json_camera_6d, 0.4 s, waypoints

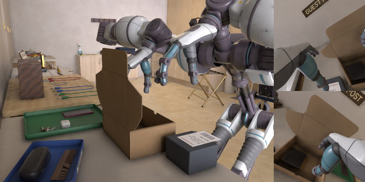R -9 -4 889, -1 98 21, -89 9 -44, 83, tips 21 7 153, 30 110 155, 6 110 155. L 122 -36 667, -12 98 15, 80 0 60, 119, tips 22 14 152, 30 -130 154, 6 -130 154. Base. Camera 387, 0 -97 -23
{"right": {"position": [-0.009, -0.004, 0.889], "rotation": [0.451, 0.193, -0.871, -0.892, 0.087, -0.443], "gripper": 0.083, "thumb": [0.021, 0.007, 0.153], "index": [0.030, 0.110, 0.155], "middle": [0.006, 0.110, 0.155]}, "left": {"position": [0.122, -0.036, 0.667], "rotation": [-0.592, -0.187, 0.784, 0.797, 0.004, 0.604], "gripper": 0.119, "thumb": [0.022, 0.014, 0.152], "index": [0.030, -0.130, 0.154], "middle": [0.006, -0.130, 0.154]}, "base": [0.000, 0.000, 0.000]}

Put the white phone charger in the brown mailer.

{"right": {"position": [-0.042, -0.072, 0.963], "rotation": [0.451, 0.195, -0.871, -0.893, 0.090, -0.442], "gripper": 0.057, "thumb": [0.021, 0.019, 0.153], "index": [0.030, 0.096, 0.155], "middle": [0.006, 0.099, 0.155]}, "left": {"position": [0.121, -0.036, 0.667], "rotation": [-0.593, -0.186, 0.784, 0.797, 0.004, 0.604], "gripper": 0.119, "thumb": [0.022, 0.014, 0.152], "index": [0.030, -0.130, 0.154], "middle": [0.006, -0.130, 0.154]}, "base": [0.000, 0.000, 0.000]}
